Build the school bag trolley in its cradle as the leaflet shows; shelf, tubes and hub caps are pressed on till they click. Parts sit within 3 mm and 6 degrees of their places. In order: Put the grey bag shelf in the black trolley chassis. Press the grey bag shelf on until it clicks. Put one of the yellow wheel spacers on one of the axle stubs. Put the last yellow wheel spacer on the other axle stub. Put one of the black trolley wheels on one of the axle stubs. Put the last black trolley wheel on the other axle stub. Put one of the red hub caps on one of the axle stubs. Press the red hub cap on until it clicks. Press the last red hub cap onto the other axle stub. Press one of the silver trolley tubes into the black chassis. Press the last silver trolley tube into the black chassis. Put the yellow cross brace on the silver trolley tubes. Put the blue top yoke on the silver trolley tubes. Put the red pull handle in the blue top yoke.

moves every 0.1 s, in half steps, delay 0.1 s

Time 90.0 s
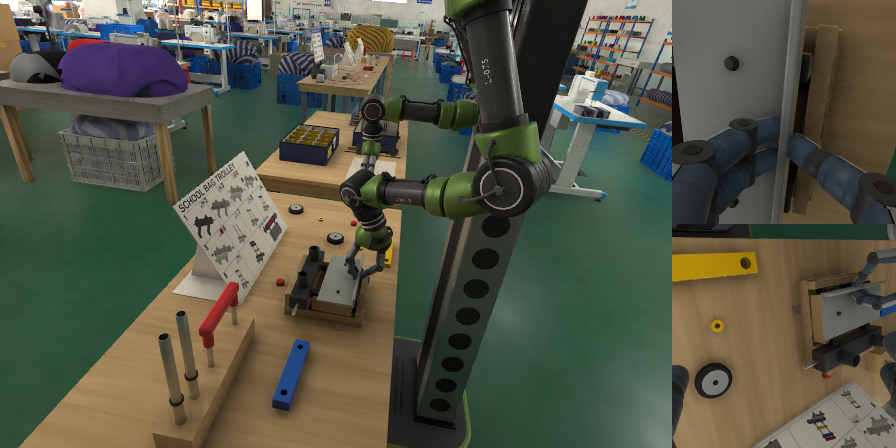C530 R533620520495580440483440422126t500425646i512574647m488574647e618556529 L527651450480598503596521483000t500509645i512492647m488492647e580561397

L500502500t500487495i500513494m500513494
Lt500501500i500501500m500501500
Lt500502500i500499500m500499500
Lt500503500i500497500m500497500
Lt500503499i500497499m500497499
Lt500508500i500491499m500491499
Lt500517501i500483500m500483500
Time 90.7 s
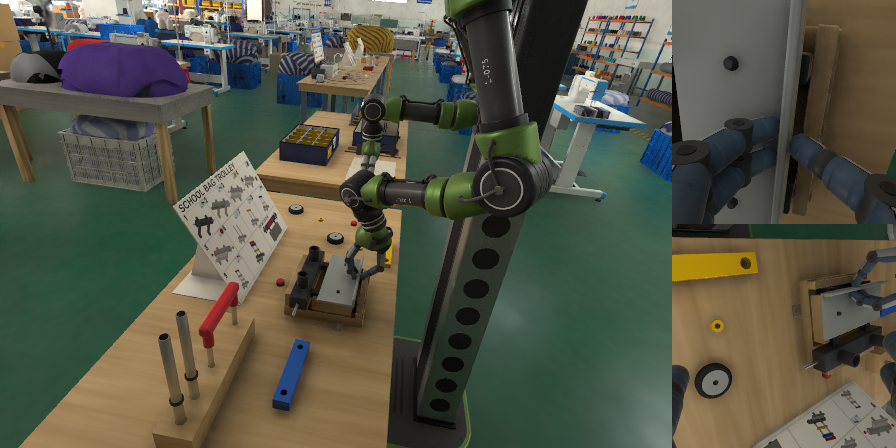C530 R533620520495580440483440422126t500425646i512574647m488574647e618556529 L527651450479598503596521483007t500513644i512489647m488489647e580561397

Lt500516501i500482500m500482500
Li500487500m500487500
Lt500505500
Lt500502500
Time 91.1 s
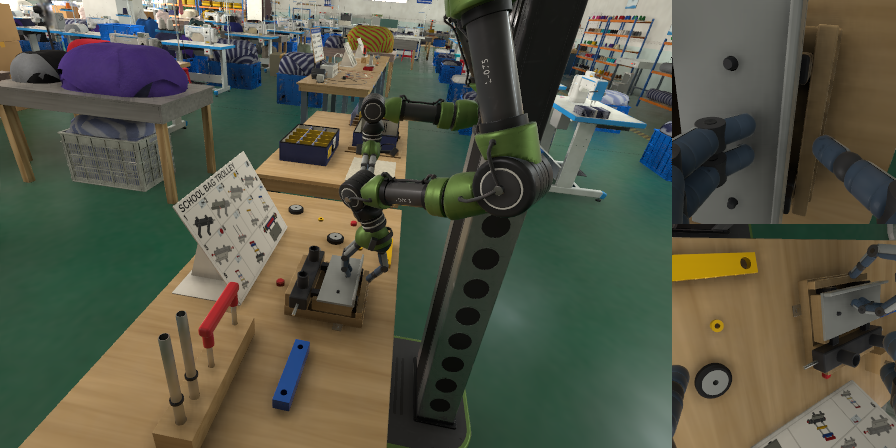C530 R533620520495580440483440422126t500425646i512574647m488574647e618556529 L527651450479598503596521483040t500529645i512472646m488472646e580561397

hold
L493500496t500501500
L479502488
L474506485
L479512488
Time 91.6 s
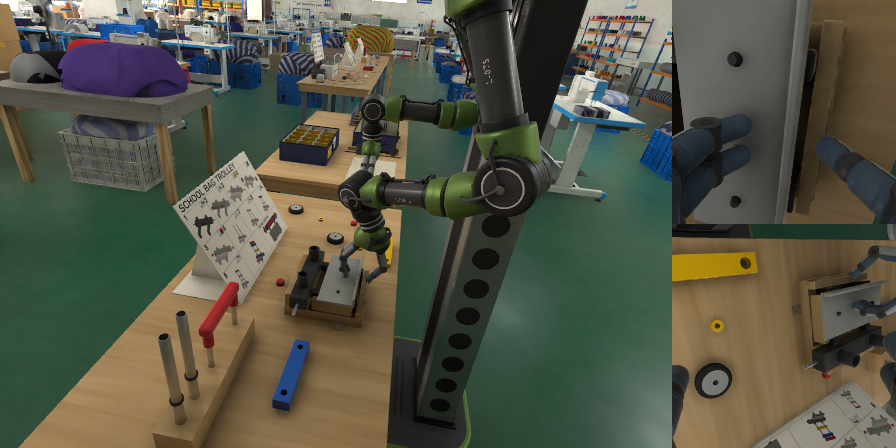C530 R533620520495580440483440422126t500425646i512574647m488574647e618556529 L525651449480598503596521483043t500530645i512470646m488470646e580561398

L488518493
L495524497
L499528497
L501534498i500499501m500499501
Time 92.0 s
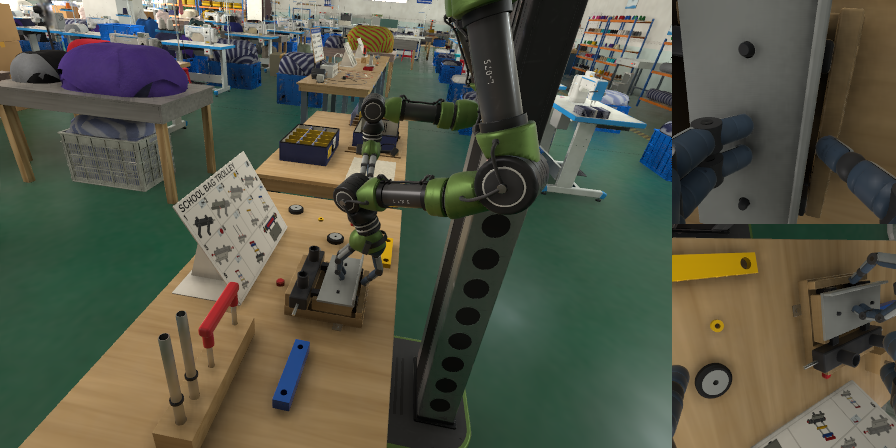C530 R533620520495580440483440422126t500425646i512574647m488574647e618556529 L523653448479598503596522483042t500531645i512472645m488472645e581562402

L502536497i500498502
Lm500499503
Li500498503m500499503
Li500498504m500499504
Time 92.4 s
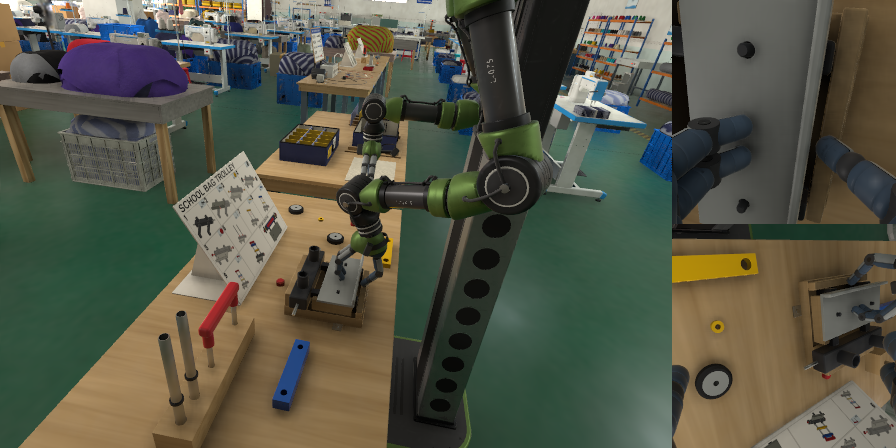C530 R534620520495580440483440422126t500425646i512574647m488574647e618556529 L523654448476597504596525484042t500531645i512471644m488471644e582561401

L499532497
Li500498505m500498505
hold
Li500498505
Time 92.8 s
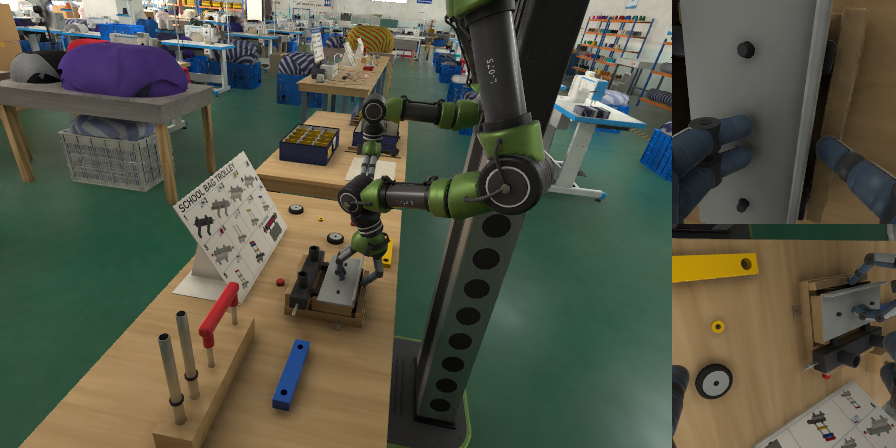C530 R534620520495580440483440422126t500425646i512574647m488574647e618556529 L523654448475597504595525484042t500531645i512471645m488471645e582561400

hold
R495514497505500499500t500508500i500492500m500492500 L499524497i500497504m500498504
R494538494515500498500t500512500i500488500m500488500 L499504497i500497504m500497504
R494564490527500498500t500511500i500489500m500489500 L497474498i500497504
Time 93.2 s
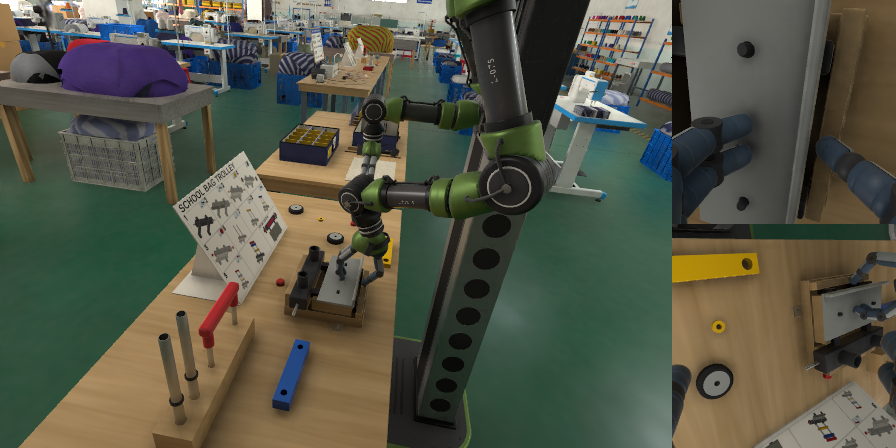C530 R534621520495581441483441421124t500429646i512570647m488570647e618556530 L524653448475597504595525484042t500531645i512471647m488471647e582561400

R496582488534500497500t500510499i500490499m500490499 L493436500501500491500
R497594489539500497500t500511500i500489500m500489500 L484400511507496497500i500499501m500499500
R500600488539500497500t500511500i500489500m500489500 L475378522518490506500i500502497m500502497
R500602488540498498500t500512500i500488500m500488500 L462378540527484509500
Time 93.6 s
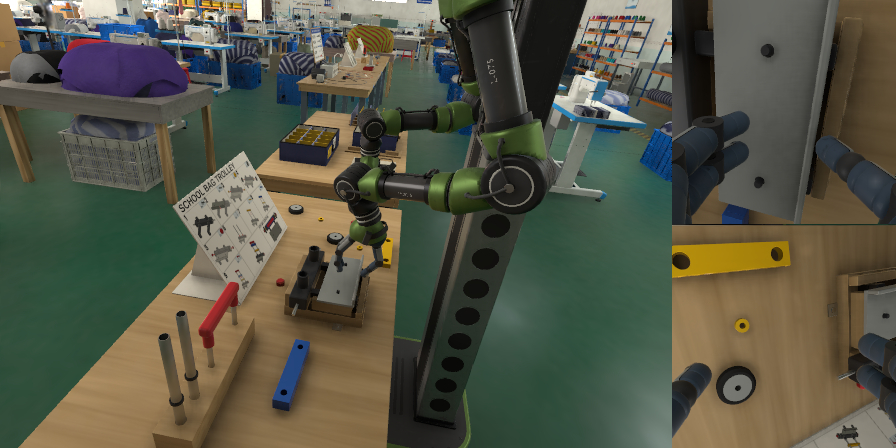C530 R533634519497590457482457412096t500443646i512556647m488556647e615558544 L522644449478597505596523484045t500531645i512468650m488469649e584561400

R501602487540498498500t500511499i500489498m500489498 L448388555536482510500
R498600487540498498500t500511494i500489493m500489493 L437402570542480508500
R497598486539500497500t500512489i500488488m500488488 L432416583545482506500
R497592486537500496500t500513485i500488486m500488486 L435428585543484502500
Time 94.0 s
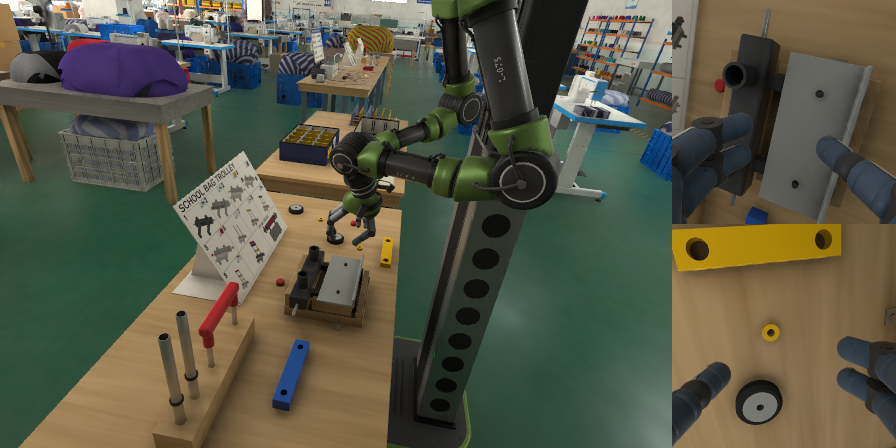C530 R533651517498597477482477404067t500457643i512541643m488541643e602562556 L514626458472594521596529499043t500531645i512470647m488470647e588560404

R497582489532500498500t500512489i500489490m500489490 L446440579538488499500
R499562490524500498500t500511493i500489494m500489494 L461454561527490498500
R500536496t500502500i500499500m500499500 L480472537517494499500
R501516498507500500500t500506497i500495498m500495498
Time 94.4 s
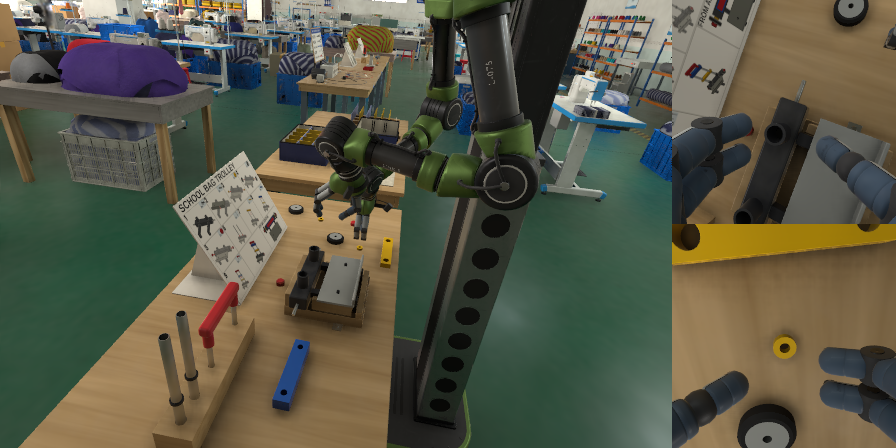C530 R532663516499600494482494402039t500471630i512527631m488527631e588567554 L506617470470588536595528511043t500531645i512470647m488470647e583563409

Rt500504500i500497500m500497500
Rt500508497i500494498m500494498
Rt500513493i500490496m500490496
Rt500502499i500498499m500498499
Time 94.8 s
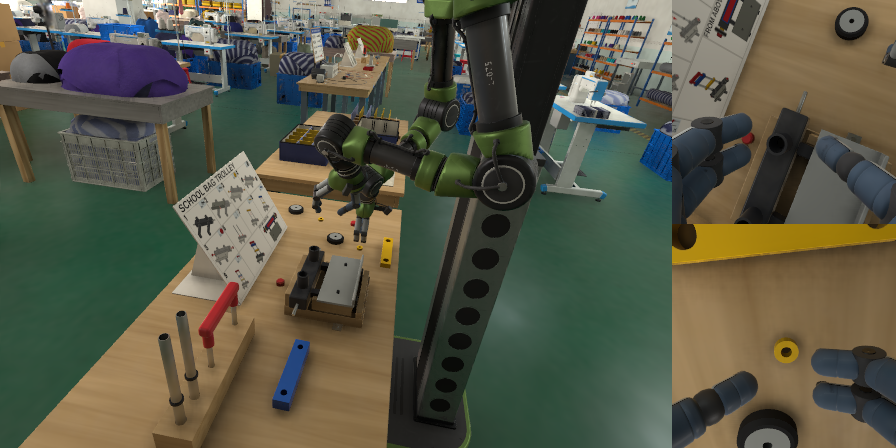C530 R533664516499600496482495402030t500477629i512523630m488523630e586568553 L505616471470587538595528512043t500531645i512470647m488470647e582563409

R501512498t500497502i500501501m500500501
R499530497
R500546496i500502502m500502502
R499552497t500499501
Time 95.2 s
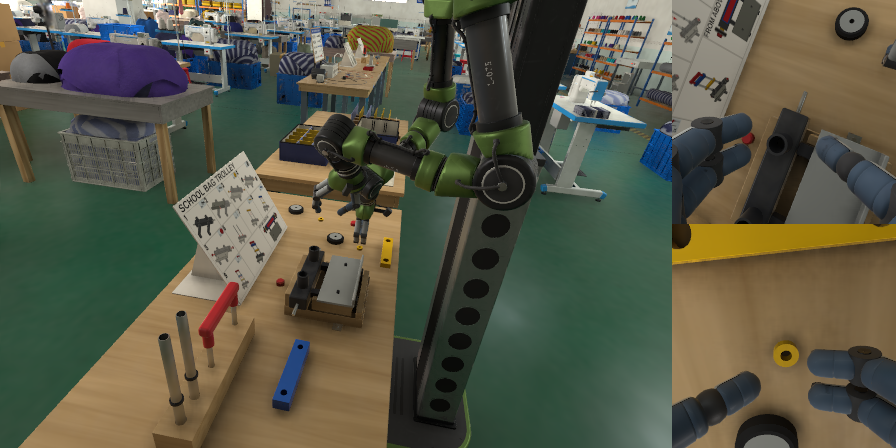C530 R533667516499600496482495402028t500477629i512522630m488522630e585568553 L505616471470587538595528512043t500531645i512470647m488470647e582563409

R499546497
R500538500
R500526500
hold
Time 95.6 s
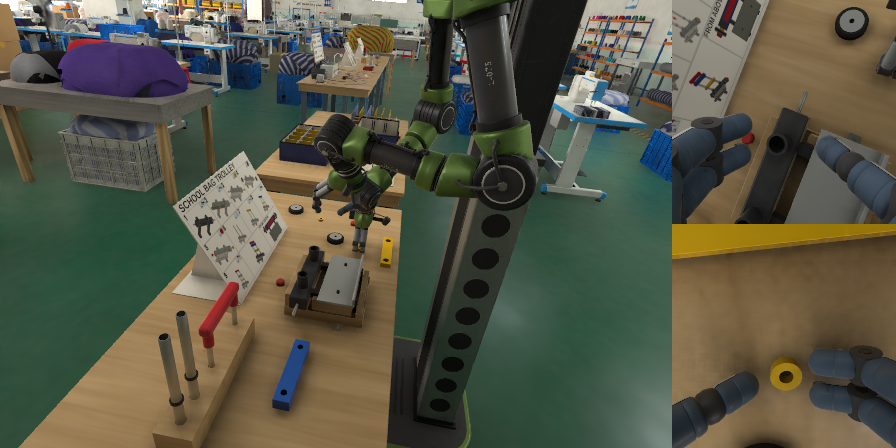C530 R532674516499600496482496402029t500476630i512523631m488522631e582569550 L505616471470587538595528512043t500531645i512470647m488470647e582563409

R501508498
hold
R501506498
R501506498498500499500
Rt500499502
hold
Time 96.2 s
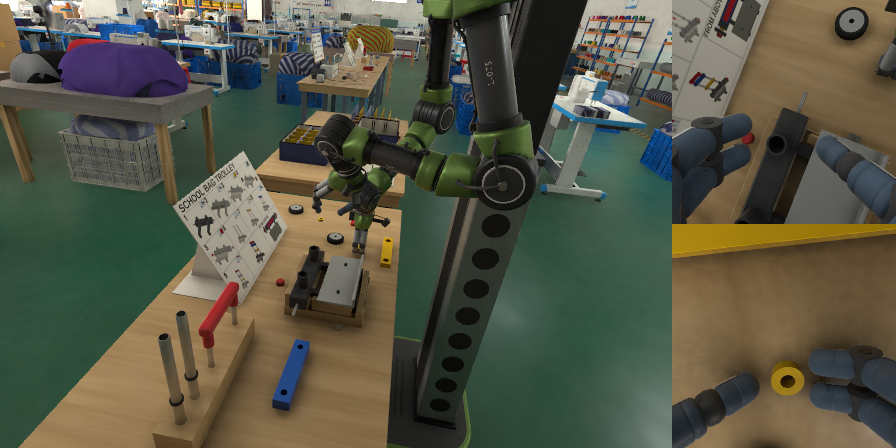C530 R532674516499600496482496402029t500477628i512523631m488522631e581569549 L505616471470587538595528512043t500531645i512470647m488470647e582563409

hold
Lt500502501i500498501m500498501
Rt500499503 Lt500513504i500487503m500487503
Lt500529504i500473503m500471503
Lt500538500i500462499m500466500
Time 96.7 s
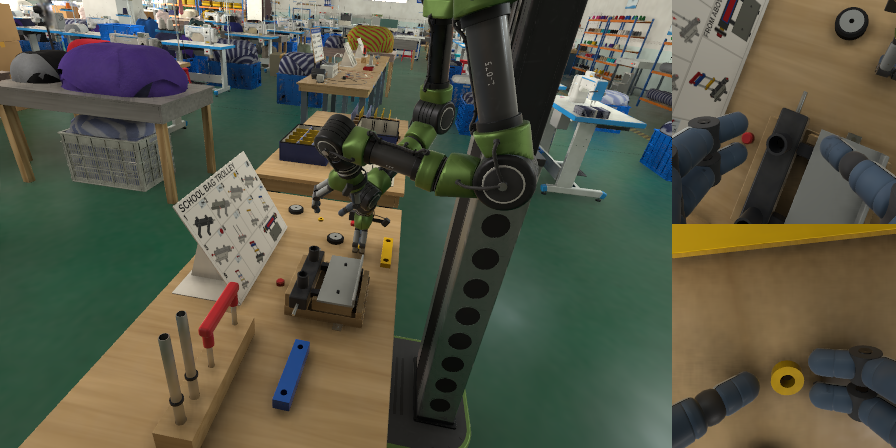C530 R532674516500600496482496402029t500477629i512523631m488522631e581569549 L505616471470587538595528512056t500537648i512464649m488464649e582563409

Rt500498503 Lm500468497
Lt500520496i500479496m500479496
hold
hold
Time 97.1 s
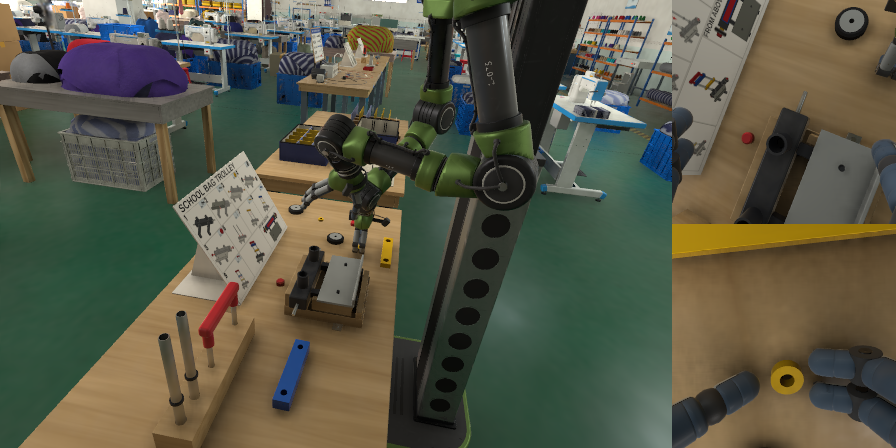C530 R532674516500600496482496402029t500477629i512523631m488522631e581569549 L505616471470587538595528512126t500572647i512429647m488428647e582563409

hold
Rt500504501i500495500m500495500
Rt500505500
Ri500495500m500495500
Rt500505501i500495500m500495500
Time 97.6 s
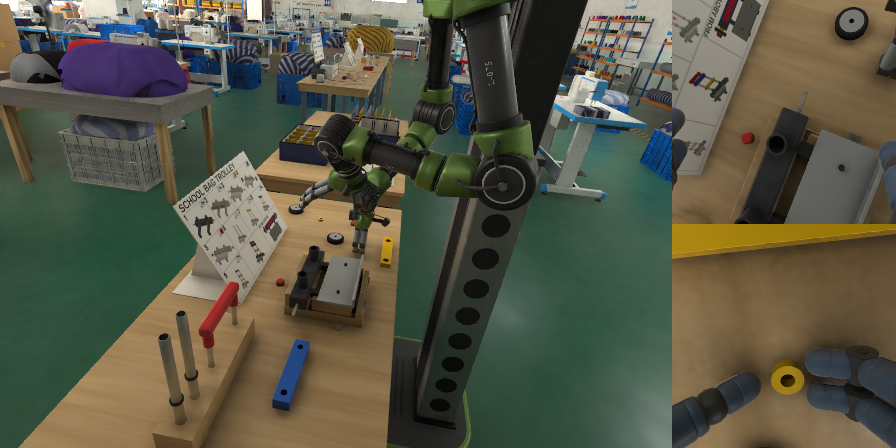C530 R532674516500600496482496402024t500479629i512520631m488519631e581569549 L505616471470587538595528512126t500575646i512426647m488426647e582563409

Rt500504501i500495500m500495500
Ri500495500m500495500
Rt500503501i500495500m500495500
Rt500498502i500495500m500500499
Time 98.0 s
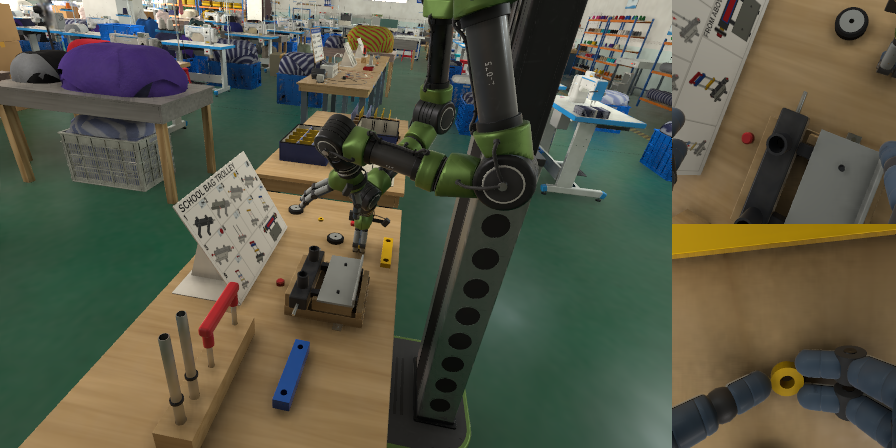C530 R533675516500600496482496402013t500484628i512515631m488514631e581569549 L505616471470587538595528512126t500575646i512426647m488426647e582563409

Rt500499501i500499499m500499499
Rt500501500i500499499m500498499
Rm500497499
hold
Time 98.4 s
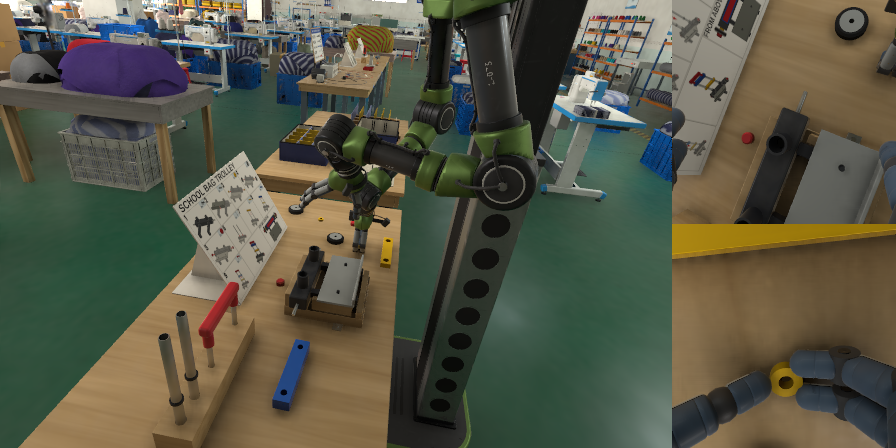C530 R533675516499600496482496402012t500484628i512512631m488514631e581569549 L505616471470587538595528512126t500575646i512426647m488426647e582563409

R500500500i500499499
R500494500
R500484500
R500474500
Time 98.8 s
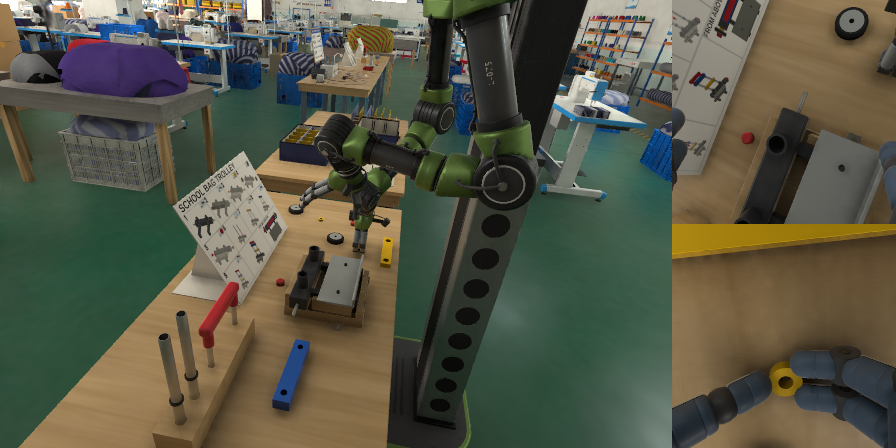C530 R532674516499600496482496402012t500484628i512512630m488513631e581569549 L505616471470587538595528512126t500575646i512426647m488426647e582563409

R498464499494502499500t500502499 L500500500
R495458497486506496500
R491458495475512492500
R487460490467516489500
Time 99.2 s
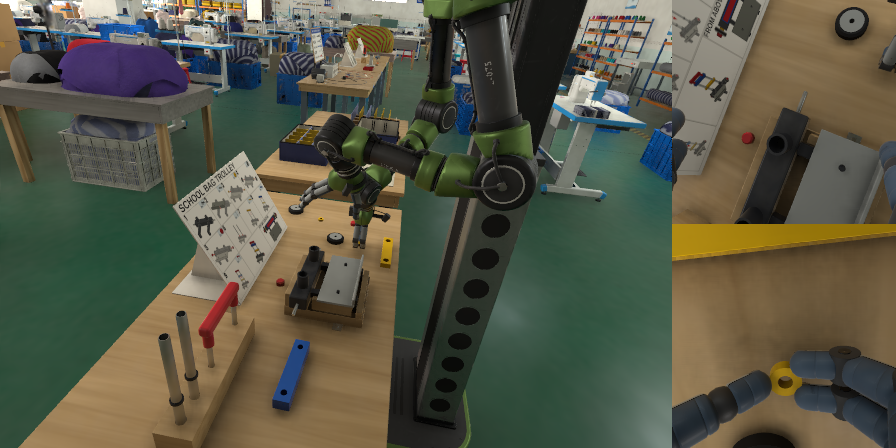C530 R532670515500600493481493402012t500484629i512512630m488513631e584569551 L505616471470587538595528512126t500575646i512426647m488426647e582563409

R482462487461520488500
R479462485458520489500
R476462481456522488500
R475462480456522488500
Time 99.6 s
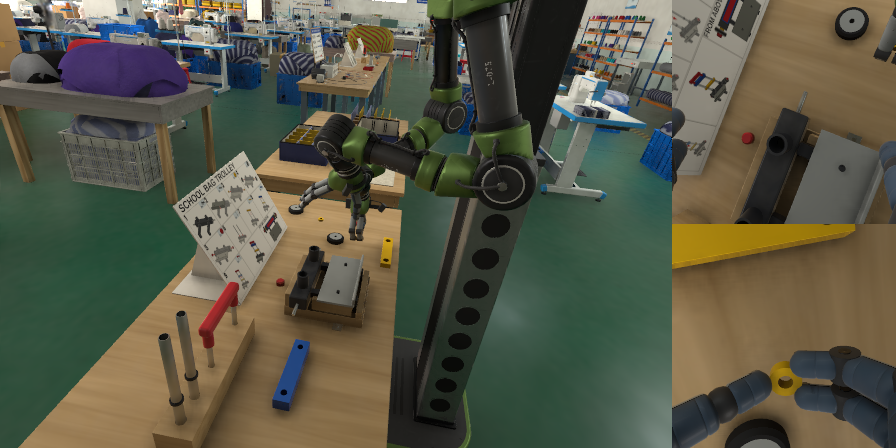C530 R530664513505596474471476407012t500484629i512512630m488513631e590568548 L505616471470587538595528512126t500575646i512426647m488426647e582563410

R473462479456522488500
R471462478458522489500
R470464475458522489500
R470464475458524489500i500500501
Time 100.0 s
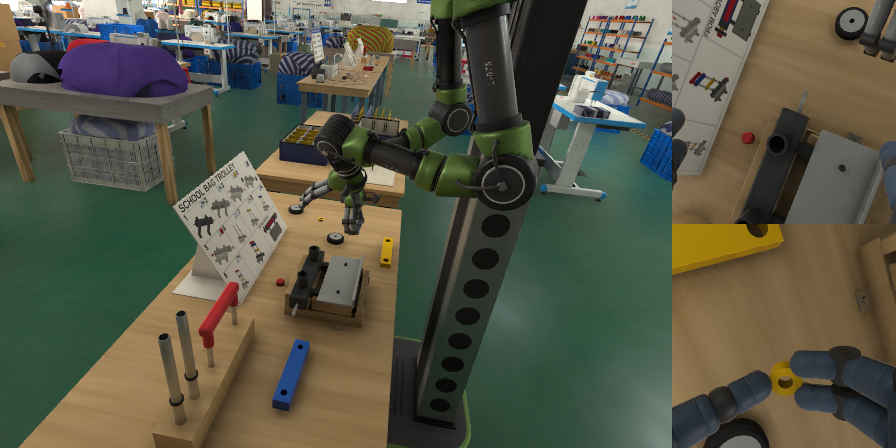C530 R526657509507587451458458420012t500484629i512512630m488513631e592568542 L505616471470587538595528512126t500575646i512426647m488426647e582563410

R469466474458524489500
R470464475457524486500
R470466475459524487500
R470466475459524487500
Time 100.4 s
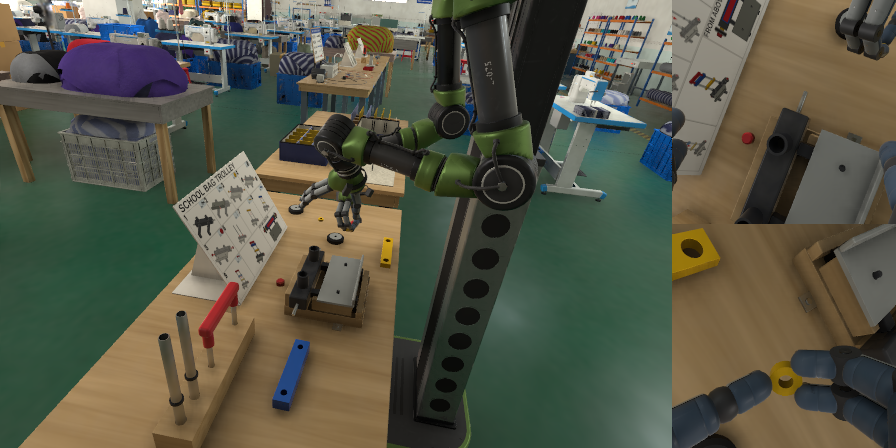C530 R521652505504573432446444437012t500484629i512513631m488513631e589569537 L505616471470587538595528512126t500575646i512426647m488426647e582563410

R470466475458524489500
R472466476458524489500
R478472482464522490500
R486480489t500501500i500498498
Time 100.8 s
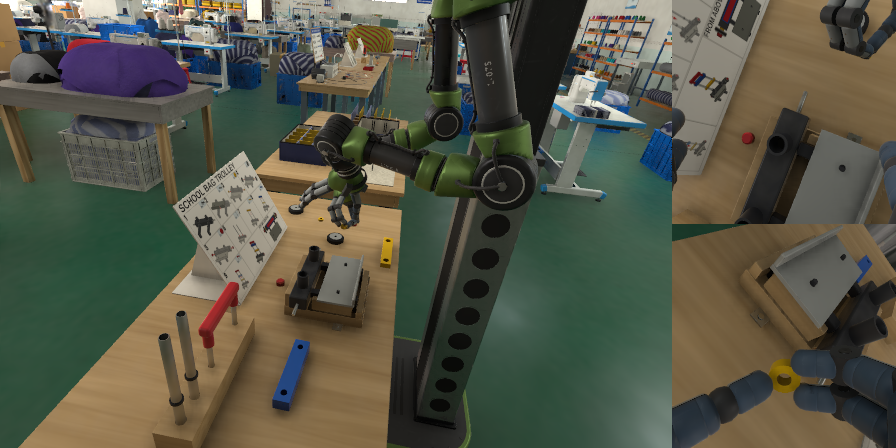C530 R517646501499556417434437459010t500485628i512513631m488512630e585570534 L505616471470587538595528512126t500575646i512426647m488426647e582563410

Rm500499499
Rt500503502i500494500m500496501
Ri500496501
Rt500504501i500496501m500496501
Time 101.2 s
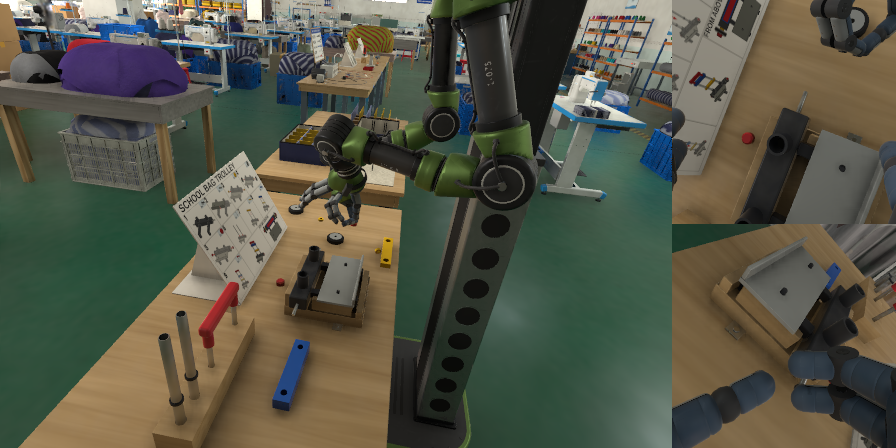C530 R515643499495547412430435469007t500486628i512510630m488510630e583570534 L505616471470587538595528512126t500575646i512426647m488426647e582563410

Rt500505500i500496500m500495500
Rt500505500
Rt500505500i500497500
Rt500502499i500498499m500498499
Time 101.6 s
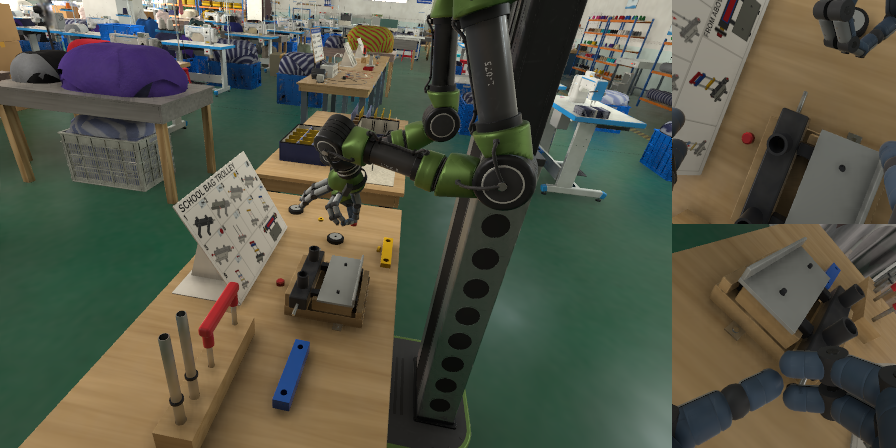C530 R514643499495547412430435469000t500492630i512506631m488505631e583570534 L505616471470587538595528512126t500575646i512426647m488426647e582563410

Rt500502498i500497499m500498499
Ri500498499
Rt500502499i500498499m500498499
R504502500502500501500
R528514503515496502500t500497500i500504500m500503500
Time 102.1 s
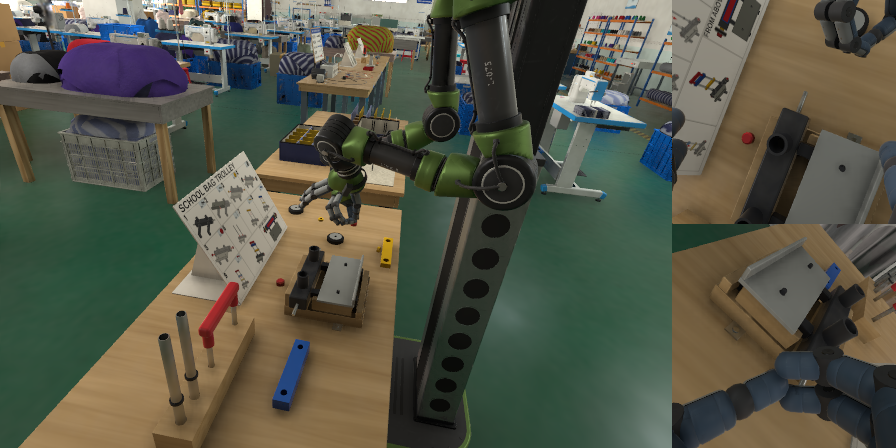C530 R515643499495547412430435469000t500494629i512504630m488504630e583570534 L505616471470587538595528512126t500575646i512426647m488426647e582563410

R555528505527492505500t500489501i500512501m500512501
R578538507540488507500t500485501i500513500m500513500
R587540510546488509500t500485500i500516500m500516500
R587538510548488510500t500491500m500511500
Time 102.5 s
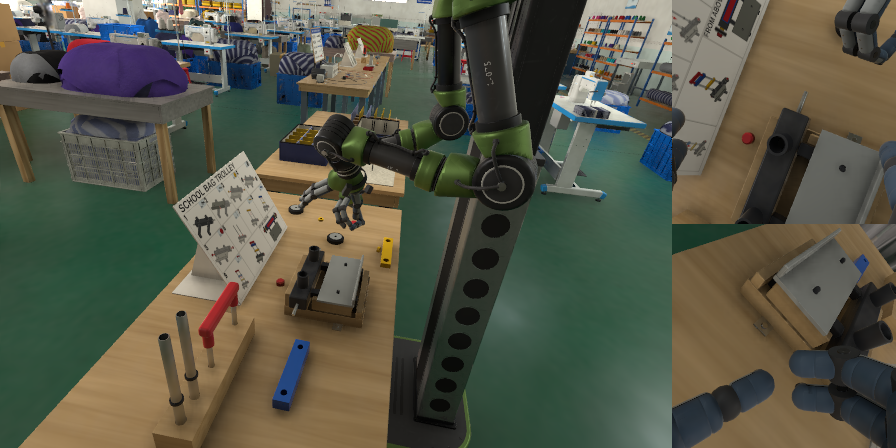C530 R523648500497559420433439457014t500483630i512514631m488514630e589569534 L505616471470588538595528512126t500575646i512426647m488426647e582563410

R583536512549490511500
R577534511549490511500
R572532512549490511500
R566530511548492513500
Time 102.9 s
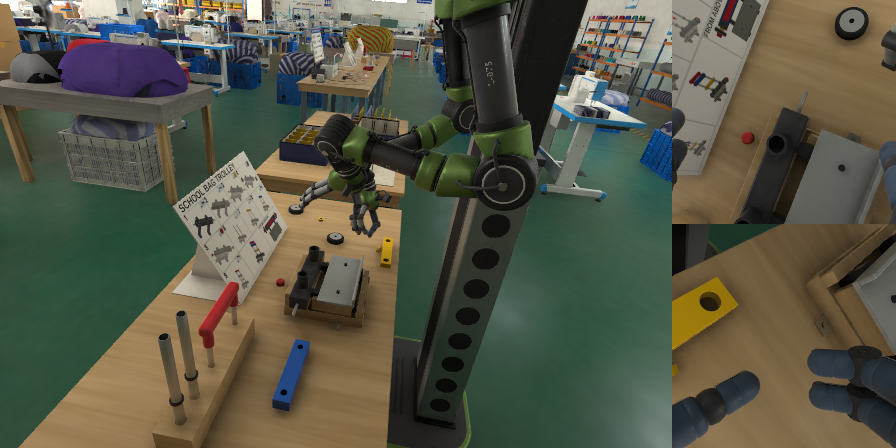C530 R536654502498579438440450438029t500477629i512522630m488522631e601565542 L505616471470587538595528512126t500575646i512426647m488426647e582563410

R558526511548492513500
R548526510548492513500
R539524509549490511500
R529524506549490511500
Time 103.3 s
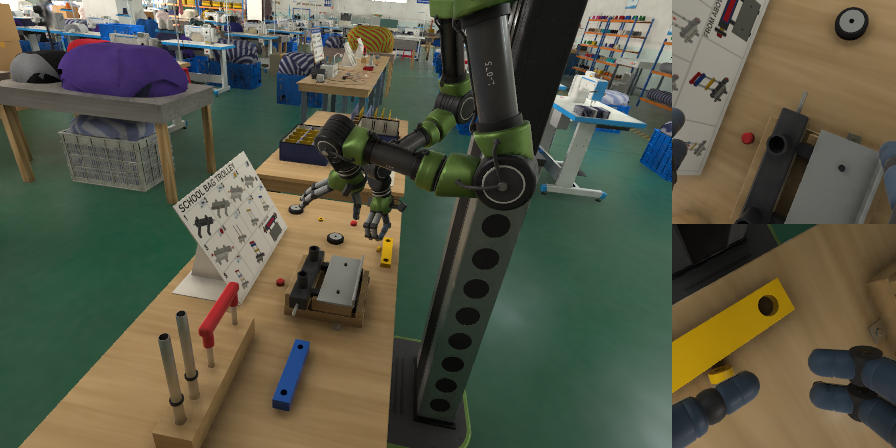C530 R545659504494592461445464424029t500477629i512523630m488522631e599562559 L505616471470587538595528512126t500575646i512426647m488426647e582563410

R520522505546490509500
R511514502534492506500
hold
R503502499509498501500
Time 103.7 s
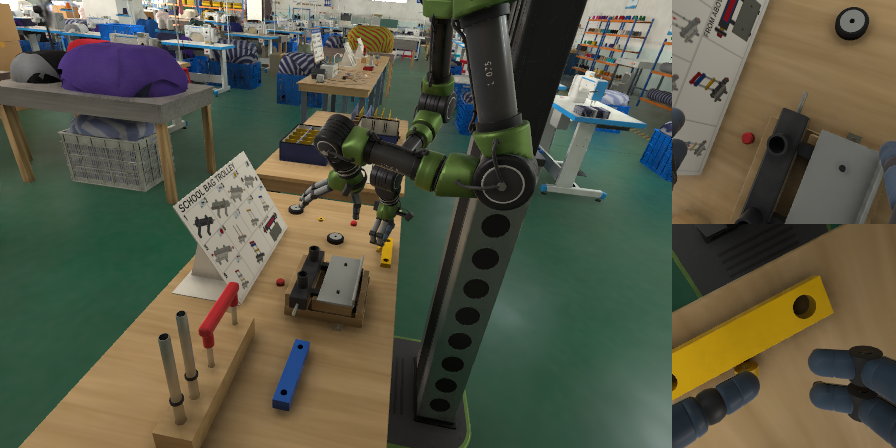C530 R548662506491598483451480415029t500477629i512523630m488522631e586565565 L505616471470588538595528512126t500575646i512426647m488426647e582563410

hold
hold
R500500500
R500502500
R500512500
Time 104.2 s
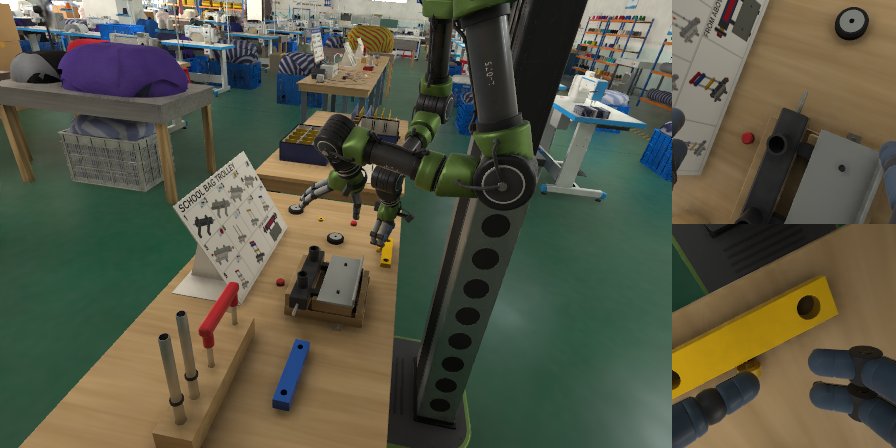C530 R548663506491598485451483414029t500477629i512523630m488522631e584565564 L505616471470587538595528512126t500575646i512426647m488426647e582563410

R501524498
R501532498
R500534500
R500528500
